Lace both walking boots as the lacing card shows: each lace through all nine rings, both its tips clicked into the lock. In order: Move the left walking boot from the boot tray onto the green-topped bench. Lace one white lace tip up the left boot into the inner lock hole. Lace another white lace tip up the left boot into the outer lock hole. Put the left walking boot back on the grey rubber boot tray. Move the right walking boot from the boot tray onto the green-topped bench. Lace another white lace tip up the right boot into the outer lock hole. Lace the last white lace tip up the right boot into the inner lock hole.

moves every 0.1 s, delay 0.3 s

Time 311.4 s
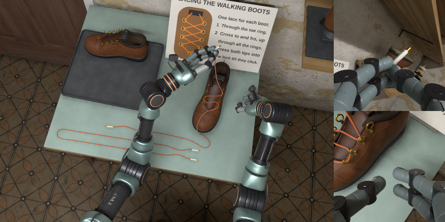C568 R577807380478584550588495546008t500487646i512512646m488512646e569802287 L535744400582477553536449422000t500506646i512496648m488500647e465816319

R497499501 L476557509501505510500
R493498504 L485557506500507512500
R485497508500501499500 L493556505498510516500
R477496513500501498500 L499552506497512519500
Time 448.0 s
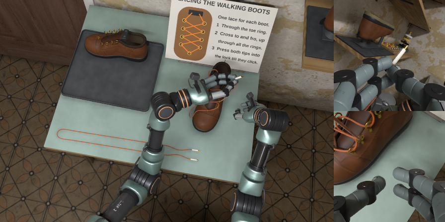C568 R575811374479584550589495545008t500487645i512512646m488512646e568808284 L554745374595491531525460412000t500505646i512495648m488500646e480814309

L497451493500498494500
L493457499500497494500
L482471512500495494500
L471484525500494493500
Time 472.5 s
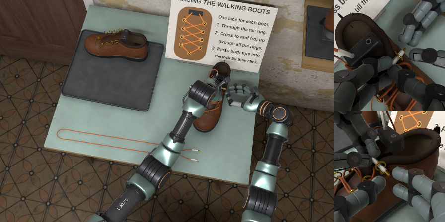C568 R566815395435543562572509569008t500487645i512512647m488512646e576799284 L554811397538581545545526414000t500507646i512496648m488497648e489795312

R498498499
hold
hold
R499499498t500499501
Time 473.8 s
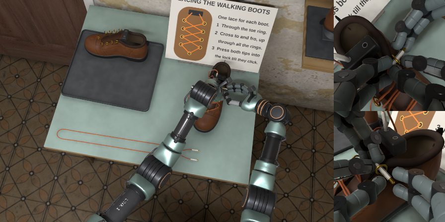C568 R565816396435543562572509569008t500487645i512512647m488512646e576798285 L555811397538581545545526414000t500507646i512496648m488497648e490795311

Rt500505500i500494500m500495500
Rt500499500i500499499m500495500
Rt500499500i500500499m500495500
Rm500495500
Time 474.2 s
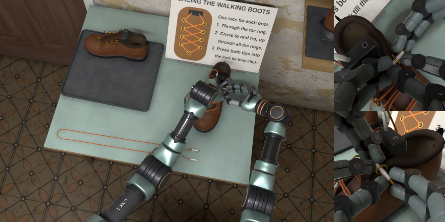C568 R565816396435543562572509569000t500491645i512508647m488508647e576798285 L555811397538581545545526414000t500507646i512496648m488497648e490795311

Rt500504499i500496499m500499499
Rt500507497i500493498m500498498
Rt500509496i500492497m500497497
Rm500497498
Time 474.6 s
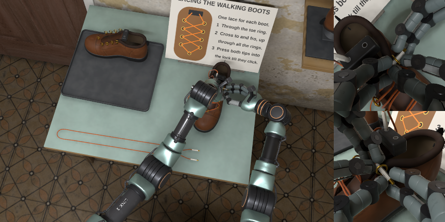C568 R565816396435543562572509569000t500490646i512508647m488502647e576798285 L555811397538581545545526414000t500507646i512496648m488497648e490795311

hold
Rt500508497
hold
hold
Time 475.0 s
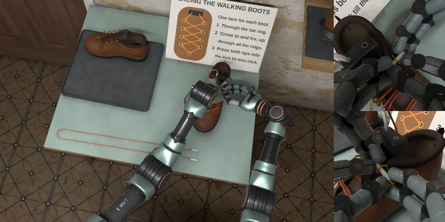C568 R564816396435543562572509569000t500491645i512506647m488501645e576798285 L555811397538581545545526414000t500507646i512496648m488497648e490795311

Lt500492497i500507497m500506497
Lt500496498i500503498m500502498
Lt500501499i500498499m500496499
Lt500504499i500495499m500493499
Li500495499m500493499
Lt500505500i500495500m500494500
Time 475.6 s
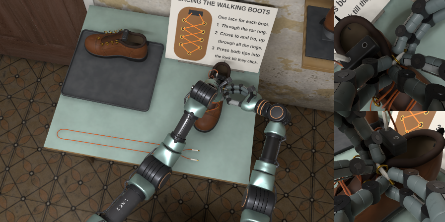C568 R564816396435543562572509569000t500491646i512506647m488501645e576798285 L555811397538581545545526414000t500507646i512495647m488496647e490795311

Lm500496500
Lt500501500i500499500m500499500
R500499499 Lm500501500
R502500499 Lt500499500
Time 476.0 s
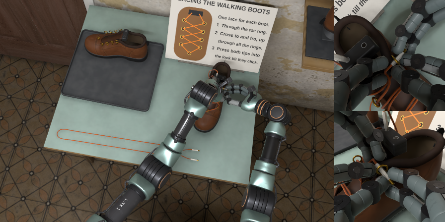C568 R564816396435543562572509569000t500491646i512506646m488501645e576798285 L555811397538581545544526414005t500511645i512490646m488490646e490795311

R506501499
R509502499
R510502499
R510501499
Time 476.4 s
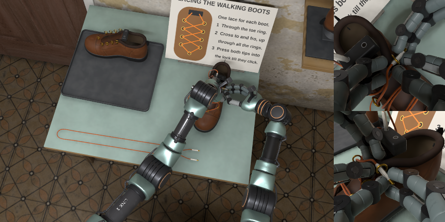C568 R566816396435543562572508569000t500492645i512506647m488501645e576797285 L555811397538581545545526414005t500511645i512490646m488490646e490795311

R509499499
R504498498
hold
R499499497
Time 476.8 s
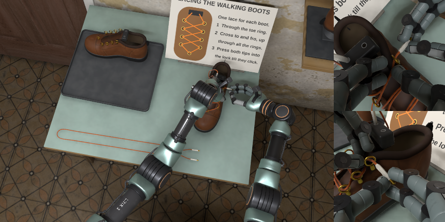C568 R570817397435543562572509569000t500493645i512507647m488501645e579790286 L555811397538581545545526414004t500511645i512490646m488490646e490795311

hold
hold
hold
hold
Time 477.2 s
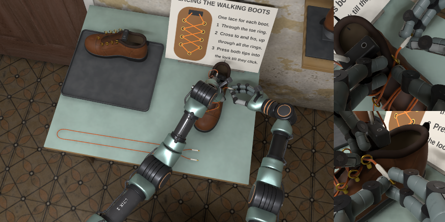C568 R571817397435543562572509569000t500493645i512507647m488501645e579788286 L555811397538581545545526414004t500511645i512490646m488490646e490795311

R500498496502500499500 L497496498
R502496496503500499500 L495493496
R505494496504501499500 L492490494
R506490496504501498500 L491487493501502500500t500505500i500495500m500495500
R503488493498504499500 L491485493503506499500t500514500i500487500m500486500
